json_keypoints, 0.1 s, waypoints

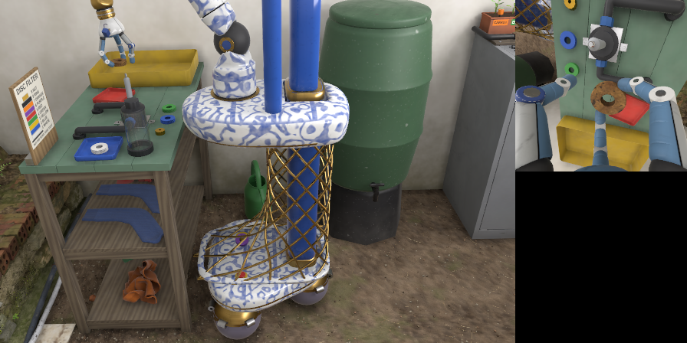R 472 -193 1015, -15 6 -99, 91 -38 -16, 64, tips 0 -47 147, 31 18 145, -33 17 147. Base. Camera -33 1415 1528, 2 -85 -53, -100 0 -3
{"arm": {"points": [489.8, -200.6, 1133.4, 433.8, -177.2, 1021.7, 510.3, -209.4, 1008.3], "thumb": [0.0, -47.4, 146.7], "index": [31.3, 17.5, 145.3], "middle": [-32.8, 17.2, 146.6]}, "base": [0.0, 0.0, 0.000]}

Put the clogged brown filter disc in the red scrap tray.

{"arm": {"points": [501.2, -221.6, 1119.9, 456.3, -199.3, 1005.5, 517.2, -231.3, 996.4], "thumb": [0.0, -47.3, 146.4], "index": [24.3, 16.1, 144.0], "middle": [-25.7, 15.8, 145.4]}, "base": [-0.1, 0.0, 0.000]}
